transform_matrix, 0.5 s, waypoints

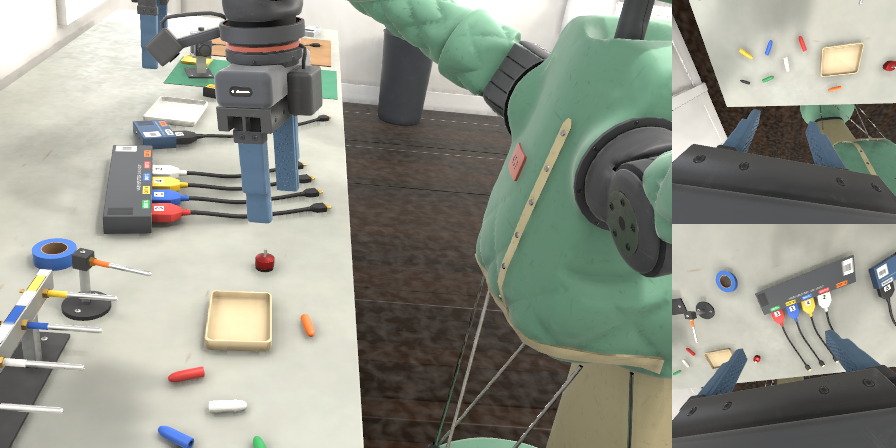R 699 -121 269, 0 0 -100, 0 -100 0, 110. L 541 333 261, -12 6 -99, -36 -93 -1, 65. Camera 574 918 532, -14 -88 -45, -99 11 10
right matrix: 1.000 -0.001 -0.002 0.699 -0.001 -1.000 -0.003 -0.121 -0.002 0.003 -1.000 0.269; gripper: 0.110
left matrix: 0.924 -0.362 -0.124 0.541 -0.358 -0.932 0.057 0.333 -0.136 -0.008 -0.991 0.261; gripper: 0.065

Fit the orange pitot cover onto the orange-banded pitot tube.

right matrix: 1.000 -0.001 -0.001 0.699 -0.001 -1.000 -0.001 -0.121 -0.001 0.001 -1.000 0.269
left matrix: 0.537 -0.821 -0.193 0.507 -0.770 -0.571 0.286 0.260 -0.345 -0.005 -0.939 0.197; gripper: 0.043
